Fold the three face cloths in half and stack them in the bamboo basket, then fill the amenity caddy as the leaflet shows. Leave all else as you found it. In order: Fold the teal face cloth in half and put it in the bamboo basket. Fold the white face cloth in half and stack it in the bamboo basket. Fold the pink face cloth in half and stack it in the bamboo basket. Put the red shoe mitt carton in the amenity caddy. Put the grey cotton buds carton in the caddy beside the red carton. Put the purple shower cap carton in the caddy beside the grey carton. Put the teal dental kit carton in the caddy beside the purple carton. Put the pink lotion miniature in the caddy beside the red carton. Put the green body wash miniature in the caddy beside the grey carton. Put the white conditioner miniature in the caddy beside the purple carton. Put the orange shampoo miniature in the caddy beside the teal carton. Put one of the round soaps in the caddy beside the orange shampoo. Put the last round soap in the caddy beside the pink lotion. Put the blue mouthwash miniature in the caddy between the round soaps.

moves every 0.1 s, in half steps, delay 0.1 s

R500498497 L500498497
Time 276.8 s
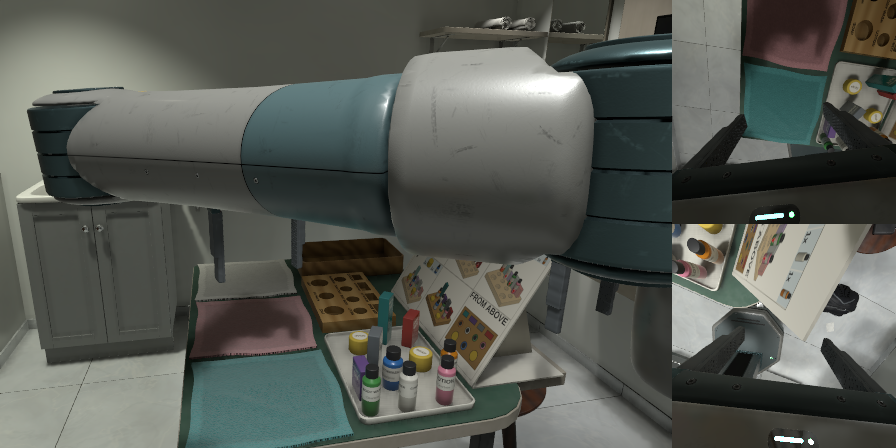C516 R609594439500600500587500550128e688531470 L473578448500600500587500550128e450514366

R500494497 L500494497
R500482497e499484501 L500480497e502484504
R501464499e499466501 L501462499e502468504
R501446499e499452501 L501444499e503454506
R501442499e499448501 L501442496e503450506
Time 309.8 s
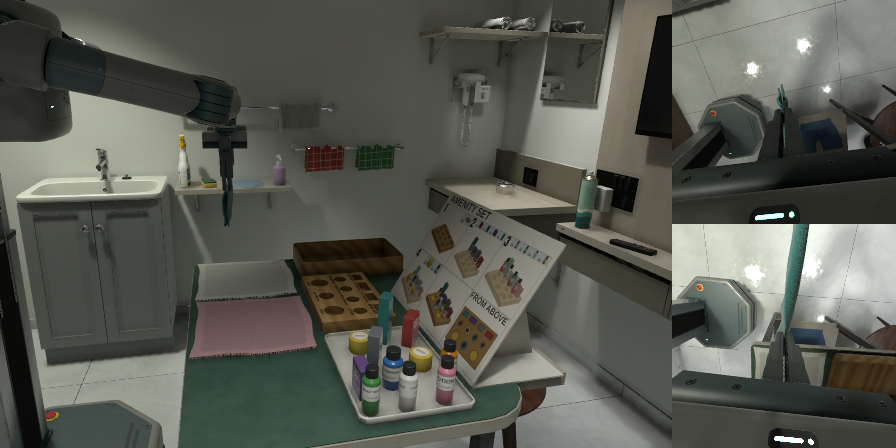C516 R422580619500600500598500518004e433510534 L413580668501600500598499518004e342502714

R483498500500492500500 L472498501
L483498500500496500500
hold
hold
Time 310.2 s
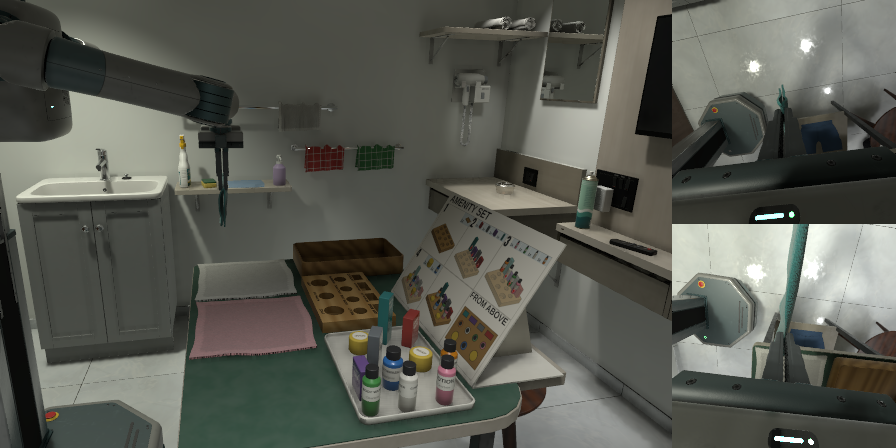C516 R421580620500600500598500521004e432510535 L410581669500600499598500520004e339502715

hold
hold
hold
B500503496
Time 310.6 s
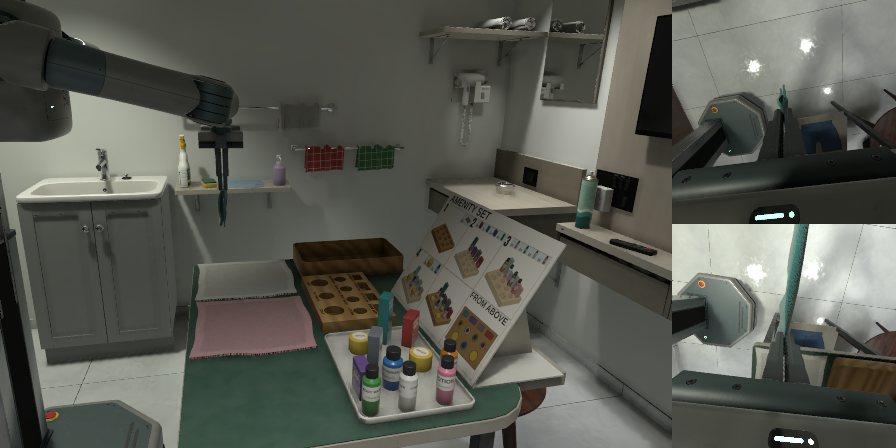C516 R421580620500600500598500521004e432510535 L410581669500600500598500520004e339502715

B500507490
B500513483
B500518476
B501523469
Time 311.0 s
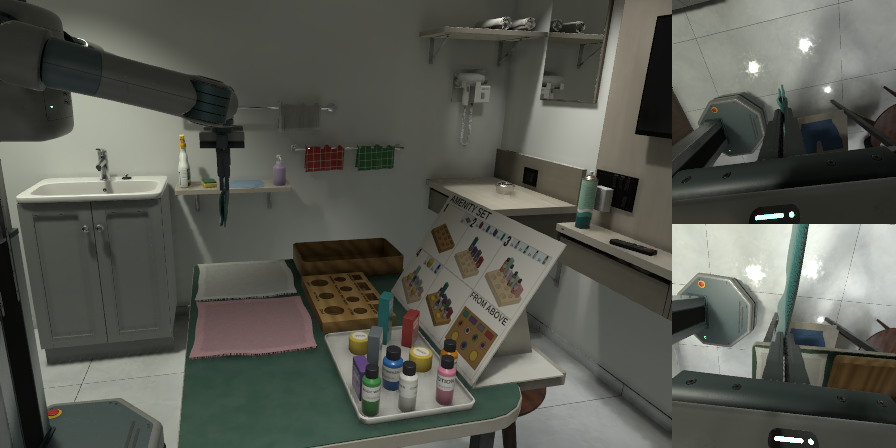C516 R423580619500600500599500516004e430510534 L414580668500600500599500516004e346502718

B501527463
B501532457
B501536450
B502540444
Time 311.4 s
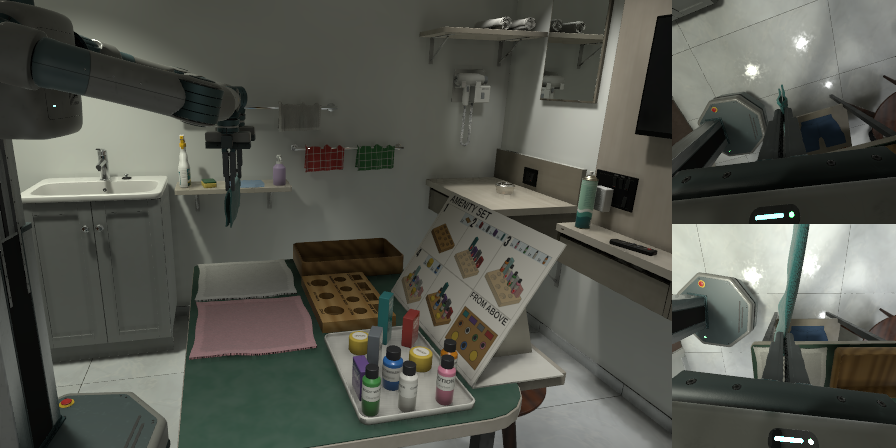C516 R428580617500600500600500504004e425510532 L426580667500600499600500504004e364502725

B502544440
B503547435
B503551430
B504554426
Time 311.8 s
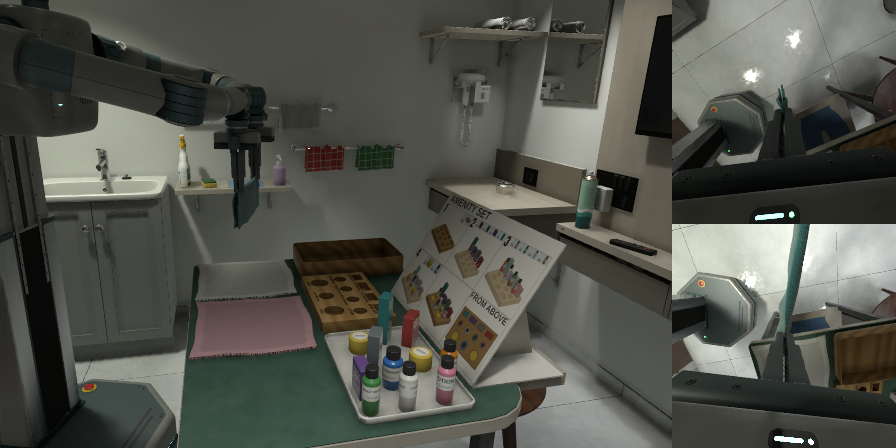C516 R436580612500600500599500486004e417510529 L443580662500600499599500485004e394502730

B504556423
B504558420
B504560417
B505561415
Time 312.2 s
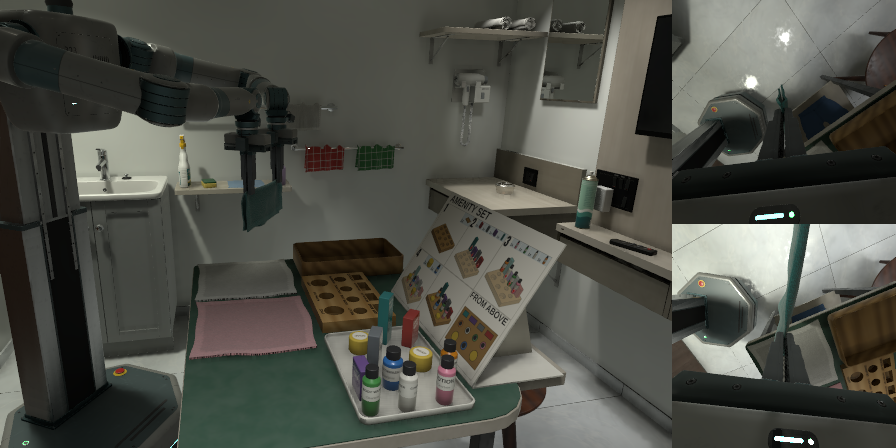C516 R445580605500600500593500463004e407510528 L463580651500600499593500462004e431502729

B505562415
B504563414
B504563413
B505563413
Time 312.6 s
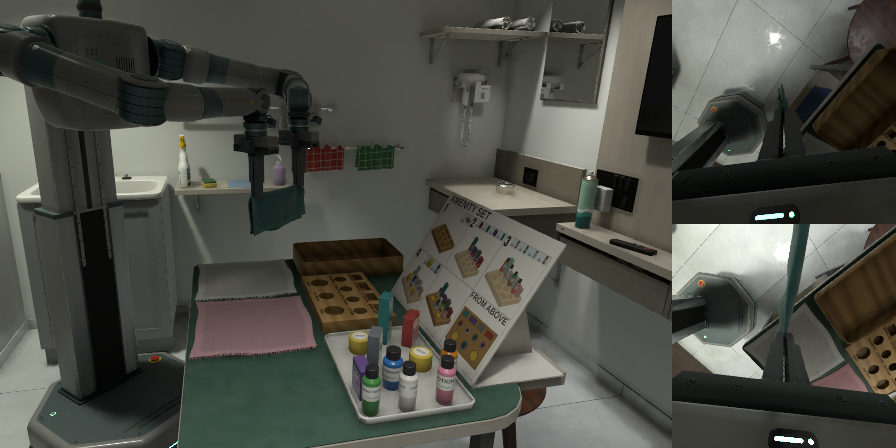C516 R451580594500600500580500440004e395510530 L481581634500600499580500440004e470502718

R496498499 B505562415
B505561416
B504559418
B504557421
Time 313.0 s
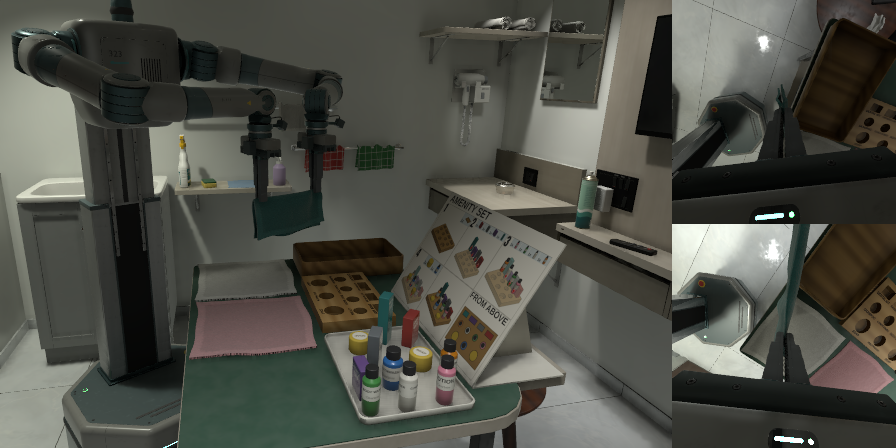C516 R455580583500600500563500422004e385510534 L494581614500600500563500422004e504502698

L496496502501500499500 B504555424
B503553428
B503550432
B503546436
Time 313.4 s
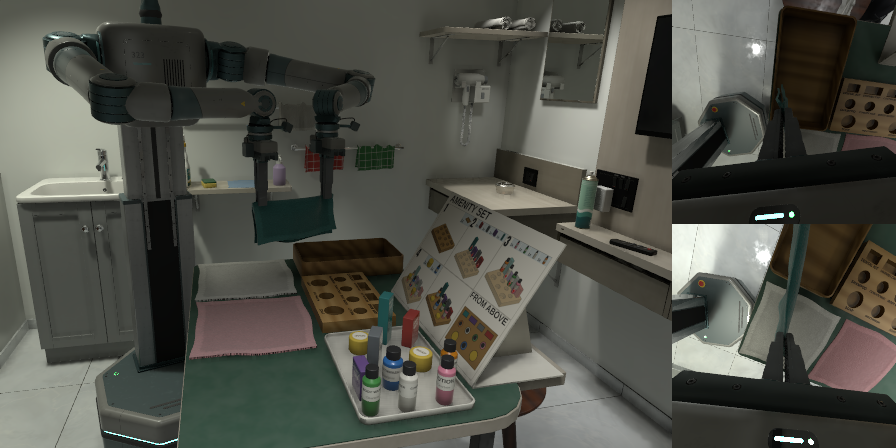C516 R456580573500600500545500411004e377510540 L501580595500600500545500411004e529502674

B502543441
B501539446
B501534452
B501530459
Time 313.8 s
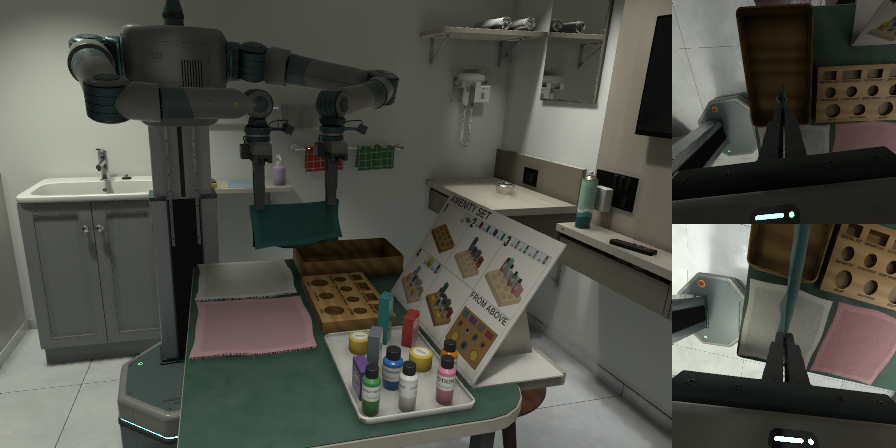C516 R456580565500600500530500405004e372510545 L503580580500600500530500405004e543502653

B501526465
B501521471
B500516478
B500511485
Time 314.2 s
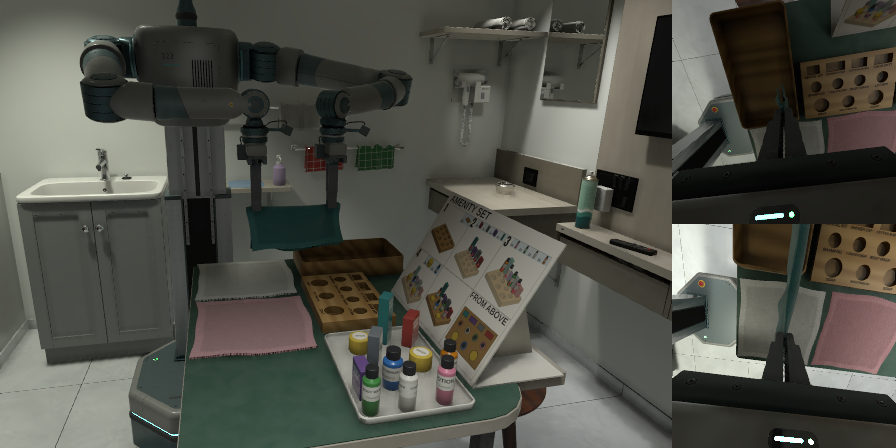C516 R455580560500600500521500402004e370510549 L504581571500600500521500402004e550502641

B500506492
B500505498
B501512500
B502524500
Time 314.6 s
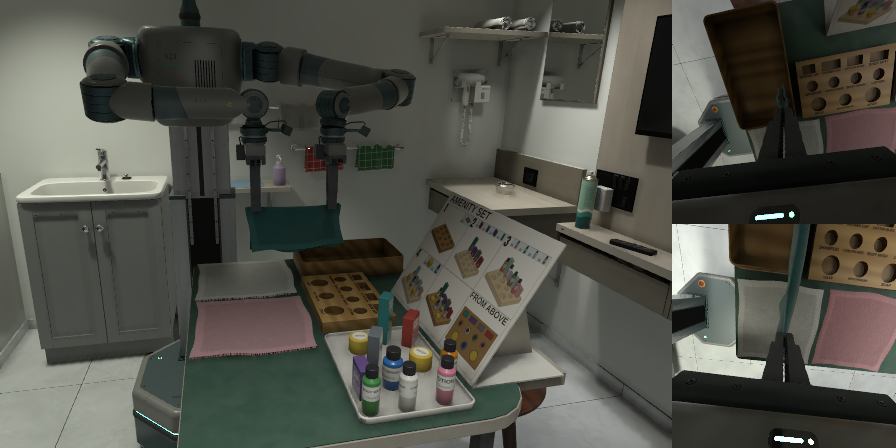C516 R456580560501600500520500402004e372510550 L504580570500600500520500402004e553502640

B502537500
B503547500
B503552500
B503553500
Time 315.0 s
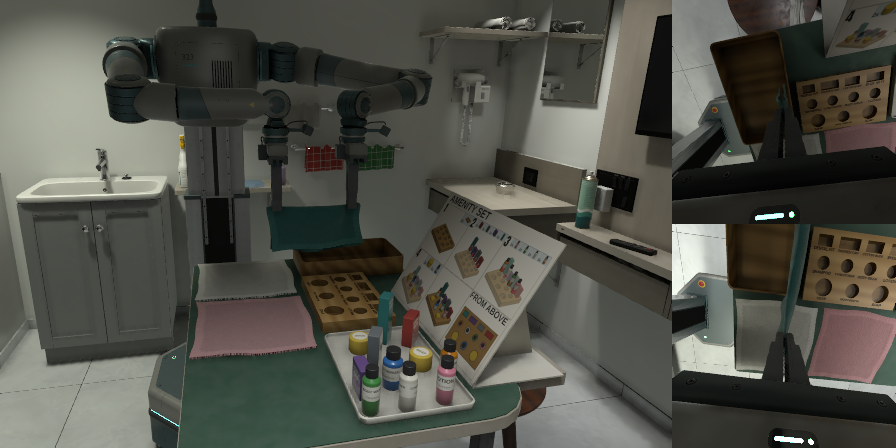C516 R475580562500600500520500402004e390510552 L524581572500600500520500402004e571502642

B503549500
B503542500
B502531500
B501519500
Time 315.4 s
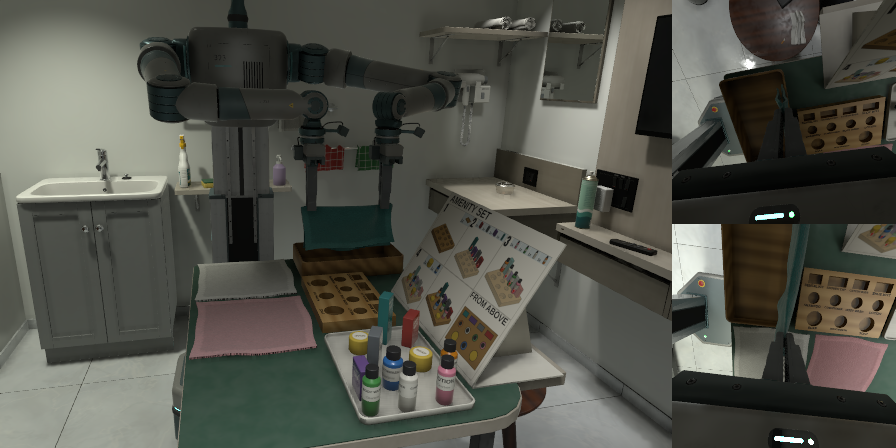C516 R493580565500600500520500402004e407510554 L542581575500600500520500402004e589502644

hold
hold
hold
L499498501
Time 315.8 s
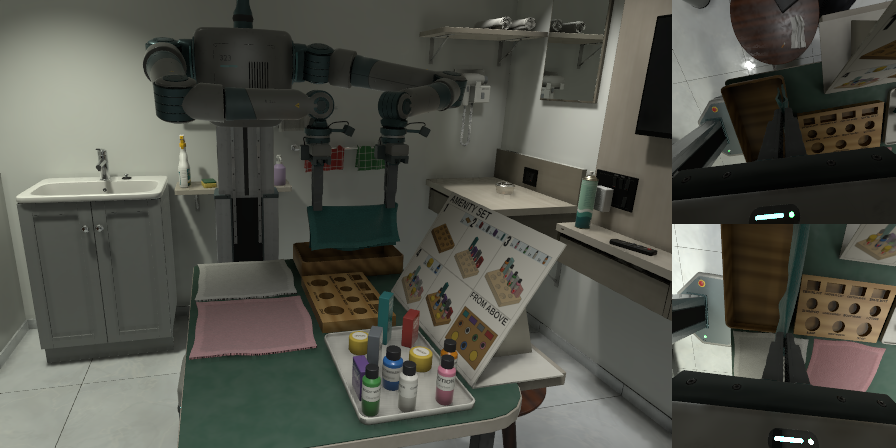C516 R493580565500600500520500402004e409510554 L542580575500600500520500402004e591502644

hold
hold
hold
hold
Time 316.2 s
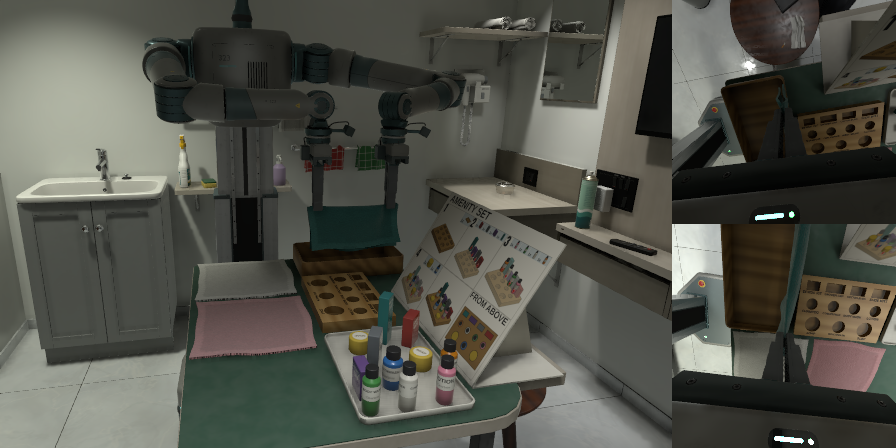C516 R495580565500600500520500402004e410510555 L544581575500600500520500402004e591502645

hold
R496498502500500500500
hold
hold
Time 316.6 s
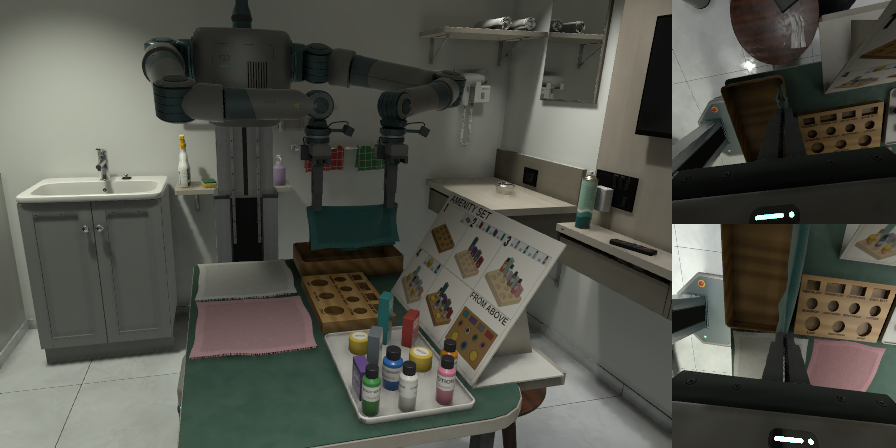C516 R494580565500600500520500402004e410510555 L543580575500600500520500402004e591502644

hold
R496502504 L497502506500500500500
R495506506500500500500 L495506509
R493514507500498500500 L492512514500498500500
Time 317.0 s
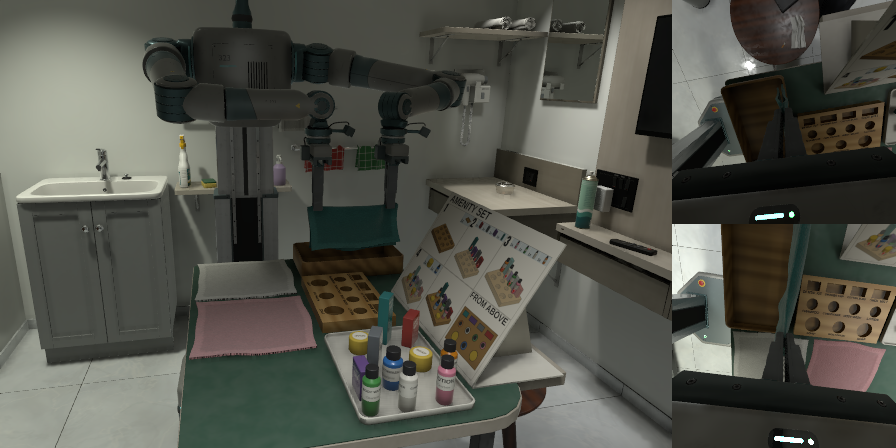C516 R494581565500600500520500402004e410511555 L543581575500600500520500402004e591502645

R493518507 L492518517500496500500
R493526510500496500500 L492526517
R495530509 L493530516499496499500
R496534507 L495534511
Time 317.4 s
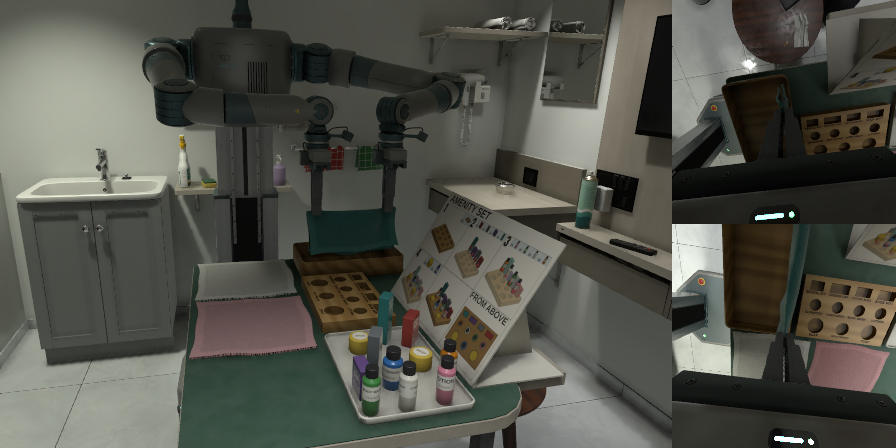C516 R494585567500600500523500403004e409513555 L542585578500600500522500403004e591504646

R496536504499498499500 L496534510
R496538504 L497536506500500500500
R496536504 L497536503
R496536504 L497536503
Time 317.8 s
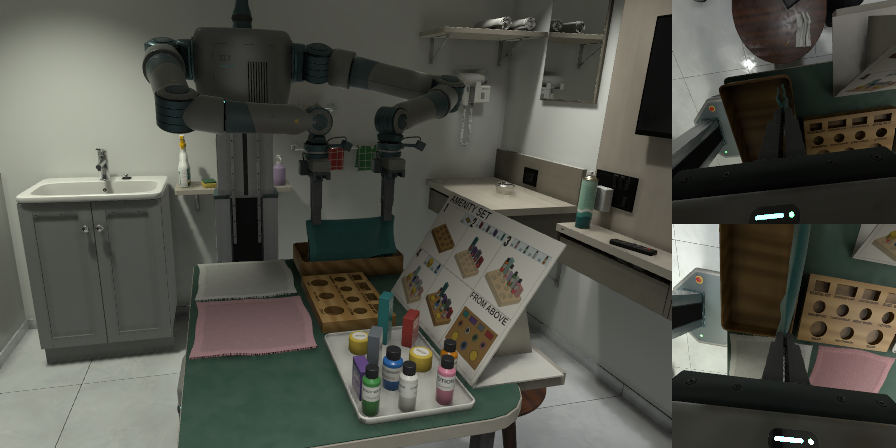C516 R494592567500600500524500403004e409517557 L542592579500600500523500403004e591506646

R496536507 L496536507
R495534511 L496534510
R493532516497502500500 L495532517499500499500
R492528520496502499500 L494528521496500499500
